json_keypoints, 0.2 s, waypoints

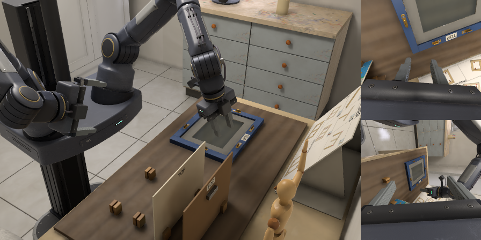R 373 -174 294, -10 88 -47, -6 47 88, 110. L 565 141 142, 19 22 -96, 23 94 26, 40. Base. Camera 1031 -652 794, -52 64 -56, 78 63 1
{"right": {"points": [384.9, -278.7, 350.8, 376.7, -204.0, 236.9, 369.2, -143.1, 351.6]}, "left": {"points": [541.8, 114.9, 256.8, 571.7, 169.3, 149.8, 557.6, 112.6, 134.1]}, "base": [0.0, 0.0, 0.000]}

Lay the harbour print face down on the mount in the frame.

{"right": {"points": [385.3, -277.4, 352.1, 376.7, -204.0, 237.3, 369.6, -141.8, 351.3]}, "left": {"points": [533.6, 132.7, 265.5, 582.2, 159.1, 154.7, 558.4, 103.9, 147.7]}, "base": [-0.3, 0.6, 0.000]}
